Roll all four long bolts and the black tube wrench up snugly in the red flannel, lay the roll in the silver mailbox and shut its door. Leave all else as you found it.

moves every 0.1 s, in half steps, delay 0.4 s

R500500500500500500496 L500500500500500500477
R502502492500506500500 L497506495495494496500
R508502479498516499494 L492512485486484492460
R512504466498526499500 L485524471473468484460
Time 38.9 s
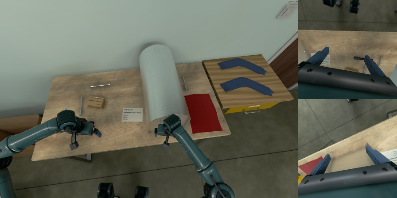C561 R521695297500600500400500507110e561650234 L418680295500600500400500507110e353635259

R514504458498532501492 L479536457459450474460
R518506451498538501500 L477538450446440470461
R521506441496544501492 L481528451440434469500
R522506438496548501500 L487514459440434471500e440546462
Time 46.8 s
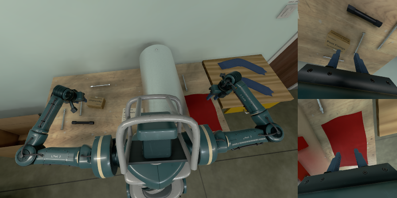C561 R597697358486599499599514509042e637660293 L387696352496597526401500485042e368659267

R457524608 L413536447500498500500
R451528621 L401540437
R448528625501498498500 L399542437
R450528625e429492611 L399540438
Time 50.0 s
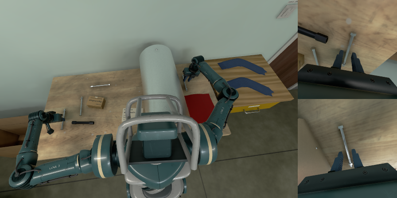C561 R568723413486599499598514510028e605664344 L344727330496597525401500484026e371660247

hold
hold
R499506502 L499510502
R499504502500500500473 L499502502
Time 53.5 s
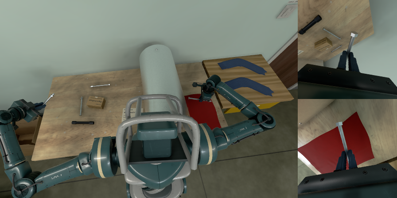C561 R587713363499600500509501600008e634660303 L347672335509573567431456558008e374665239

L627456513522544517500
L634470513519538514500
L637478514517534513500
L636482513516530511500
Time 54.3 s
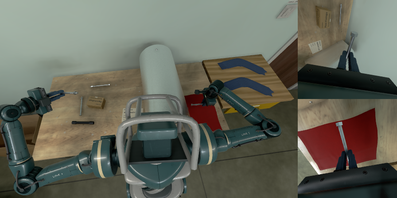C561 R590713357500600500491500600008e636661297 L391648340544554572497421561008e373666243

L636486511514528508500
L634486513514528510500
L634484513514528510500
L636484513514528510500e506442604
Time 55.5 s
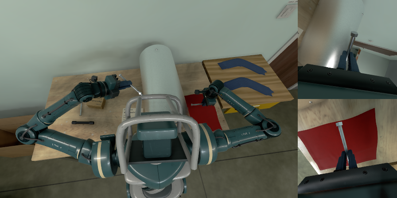C561 R590713357500600500491500600008e636660297 L477638348571548551544413520008e375641291

L625486512514524510500e606464573
L599488511513520506500e587476553
L568492509510514503500
L533494507504506501500
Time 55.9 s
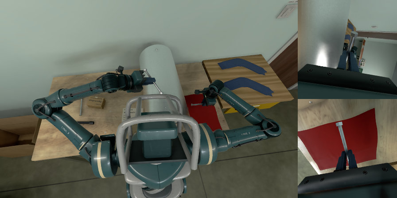C561 R590713357500600500491500600008e636660297 L506635350578549540553415500008e393628313

hold
L499498502
hold
R500504500
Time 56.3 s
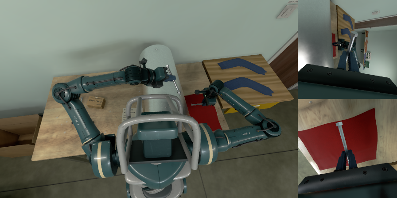C561 R590713357500600500491500600008e636660297 L528633351580551532557420484008e411622325

R499520498500498500500
R495540495
R496558493500498500500
R497566495
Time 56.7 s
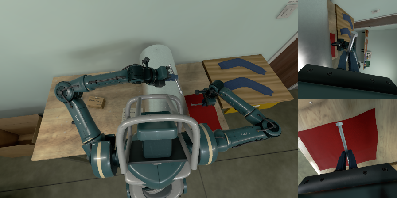C561 R590713357500600500491500600008e636660297 L529633352580551532557420484008e412622326

R499554498
R500536500
R500516500
hold
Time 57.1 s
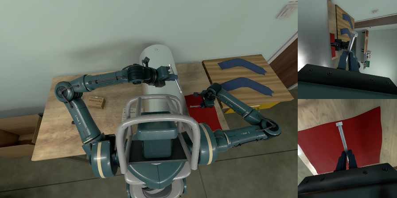C561 R589721356500600500490500599008e636661297 L529633352580551532557420484008e412622326

hold
R500506500
R500510500
hold
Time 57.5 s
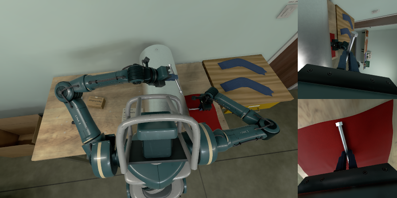C561 R589729356500600500489500599008e636662298 L529633352580551532557420484008e412622326

hold
R501504498
R501500498498500499510
R500500500498500499508
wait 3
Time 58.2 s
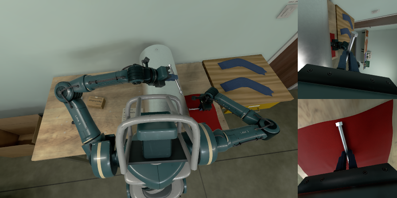C561 R589729356500600500489499599008e636662298 L529633352580551532557420484008e412622326

hold
R500478500
R500454500
R498428499499502504500
R498408499498508508505
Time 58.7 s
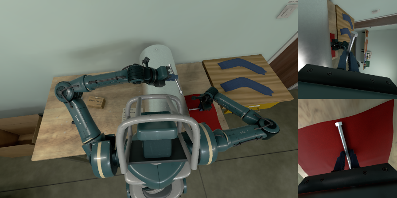C561 R589729356500600500489500599016e636662298 L529633352580551532557420484008e412622326

R496392499493516517500
R492382498488526528507
R490376499485532533500
R488372499483534537504
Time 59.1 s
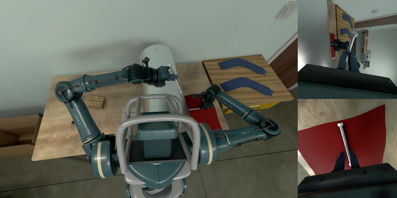C561 R589721355499600499490500599016e636661297 L529633352580551532557420484008e412622326

R482370497483536539500
R476370495483538539504
R463374492482538541500
R449376490479540544500
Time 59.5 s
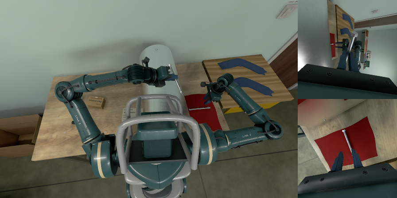C561 R588696355482598494506507600027e636659296 L529633352580551532557420484008e412622326

R432384485479542544500
R418392481479542544503
R407402476481540545500
R399410474482540543500
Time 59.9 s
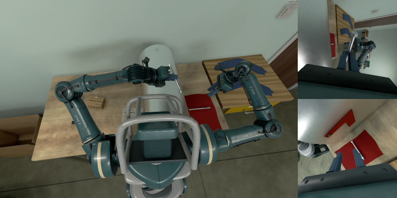C561 R583669354453588492528524593035e636657298 L529633352580551532557420484008e412622326

R395420473482538541500
R397430473483534539500
R417448479487528532500
R444466484492518521500
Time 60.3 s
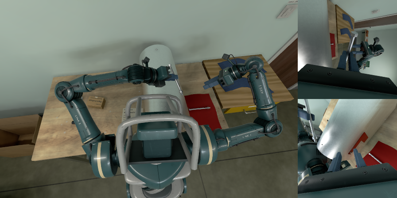C561 R566646350427568499542547577038e635656299 L529633352580551532557420484008e412622326

R471484494495510511500
R490494499
hold
hold
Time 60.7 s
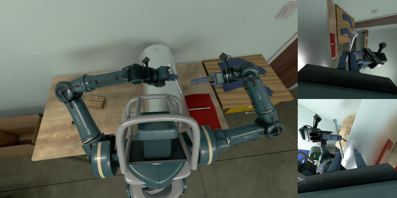C561 R546632344413548512545566560038e635655299 L529633352580551532557420484008e412622326

R485508502
R469516506
R454524508
R450526509
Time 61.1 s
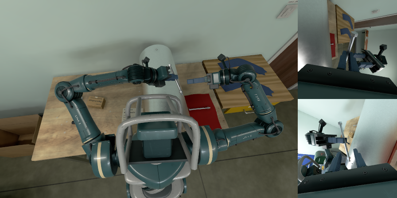C561 R542630343412544515544570556038e635655299 L529633352580551532557420484008e412622326

R452524507
R460518508
R478512504
hold
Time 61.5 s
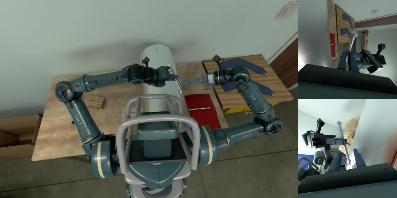C561 R537633344412544515544570556038e634655302 L529633352580551532557420484008e412622326

hold
R500498500500500500462
hold
R500500500
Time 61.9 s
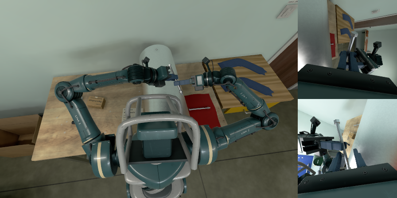C561 R529637345412544515544570556038e633654307 L529633352580551532557420484008e412622326

hold
hold
hold
hold
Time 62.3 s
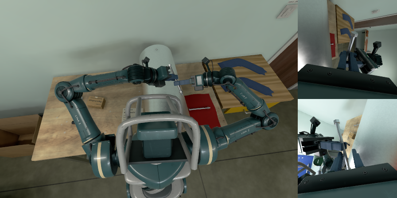C561 R529637345412544515544570556025e633654307 L529633352580551532557420484008e412622326

hold
hold
hold
L497494497501502498532
hold
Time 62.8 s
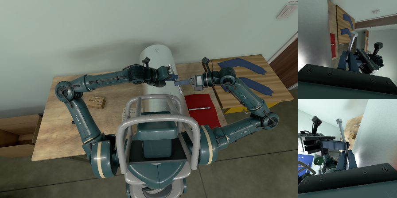C561 R528636345411544514544570557008e633654308 L529634352580551532558420484008e413622326

hold
hold
hold
hold
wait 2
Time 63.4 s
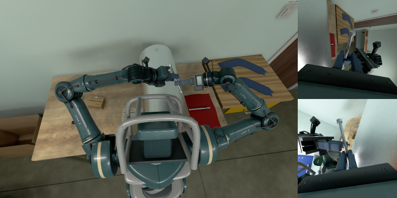C561 R529637345412544515544570556008e633654307 L529633352580550531557419484027e412622326

R511494497 L491494495
R531486494 L472482488
R560484494503496497500 L447474483498494499500
R588492498507490491500 L420470482492486498500e438502456
R607510503511482484500 L399482488483474493500e424506439
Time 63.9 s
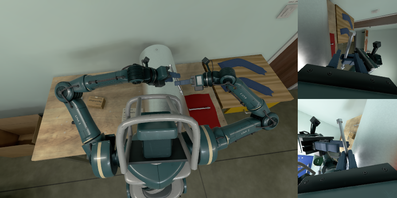C561 R529637345412544515544570556008e633654307 L529633352580550531557419484040e412622326

R618532508515474477500 L387504502472456488500e418512429
R623546514518470474500 L385522511464444486500e424516425
R622554516518470472500 L387528516463442485500e434518425
R620562515519468470500 L386532516463440485500e443522430
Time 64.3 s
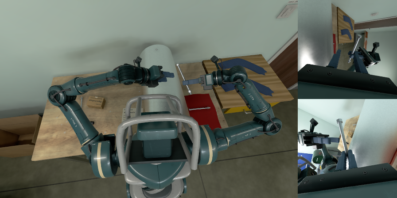C561 R540635344412546513544567559008e635656300 L518628349579551534557419488040e404623321

R612576515519466468500 L386532516463440485500e450524434
R600592513522464467500 L384534515463440485500e457528438
R587608510522464467500 L386536514463440485500e464530444
R571618507522464467500 L387540512463440483500e469532448
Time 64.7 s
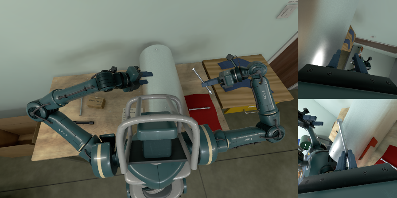C561 R566642347420560502541552575008e636658294 L494631350569553550545415527040e388626305

R554626507522464467500 L385546511463440483500e472534451
R538630504520464466500 L383552511463440485500e477534456
R526630503519466468500 L383558509463440485500e482536462
R518630501520468472500 L385562509463440485500e483536464
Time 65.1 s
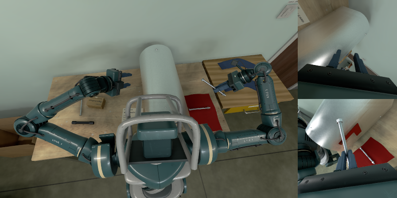C561 R587661350435576494529531590008e637658290 L470638353551561561515424563040e378632292

R512628501520470474500 L386568507463442485500e484538467
R508612500515474477500 L386574507463440485500e488534470
R504580501511480482500 L388580506463440483500
R502548501507488490500 L391584505465442484500
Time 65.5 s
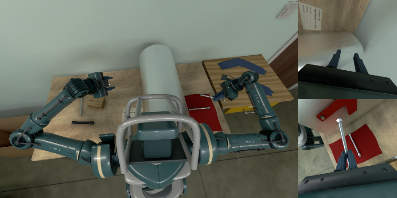C561 R596688351456590492509513599008e637659284 L445649355531573561475444579040e372640282

R500518500 L393588503464446486500
L395590504464444486500
L399590503466444486500
L399590503466446486500
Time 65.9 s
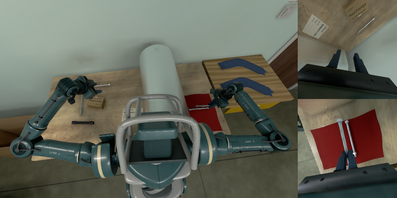C561 R598711351472596496491501600008e637659282 L421664356516585550436471571040e370648275

L399590503466446486500
L401590504466446486500
L402590502467446485500e504494530
L416576503472452488500e504494537
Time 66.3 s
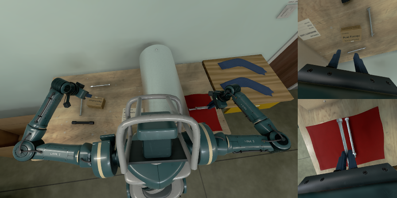C561 R598714351474597497489500599008e637658282 L399684357509595531410494543040e369653272

L437554503481464493500
L464534502488478497500
L485514502496492499500
hold
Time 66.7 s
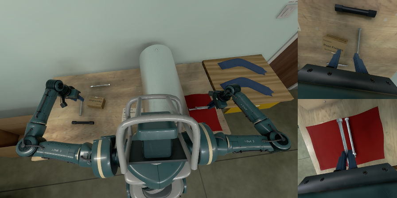C561 R598714351474597497489500599008e637658282 L378703356511599510401511504040e369654276

L500498500
L500498500500500500500
hold
hold
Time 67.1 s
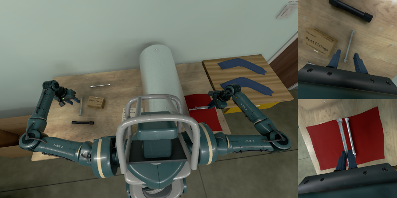C561 R598714351474597497489500599008e637658282 L368711357514599502402514484040e370654281

R502518501 L502514509500502500496
R502536501 L503532519500502500487
R500554500 L504554530500502500500
R500562500 L505566535500504500500
R501554498 L505568526
R501538498501500498510 L506562514
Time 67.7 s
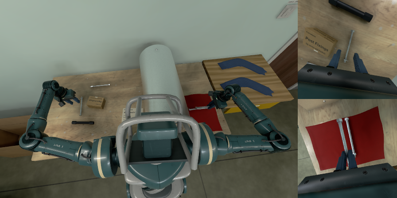C561 R598715351474597497489500599008e637658282 L369712357514599502402514485036e370655282

R500520500502500499509 L505546505
L502528501
L500514500
hold
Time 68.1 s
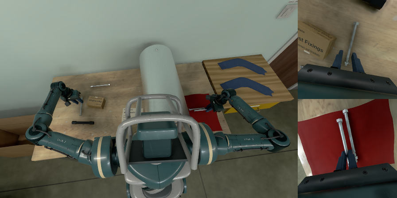C561 R598727351474596497489501599008e637658283 L370725363514599501402514487027e372657289

hold
hold
hold
R500480500 L500506500
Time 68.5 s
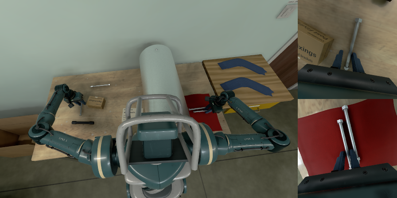C561 R598729351474597498489499599017e637658284 L370731364514599502402514487027e372658291

R500454500 L500504500501500498473
R498426501497502503500
R496406501496506507505e502506492
R496390501494516515500
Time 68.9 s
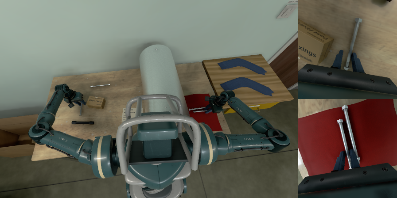C561 R598729351474597498489499599017e637658284 L370731364513599502402513487027e372658291

R494380500490522522505 L504498501500500500500
R492372500486528527500 L502478499e501486498
R489370501484530529505 L500452500
R485370500483532531500 L500420500502500499500
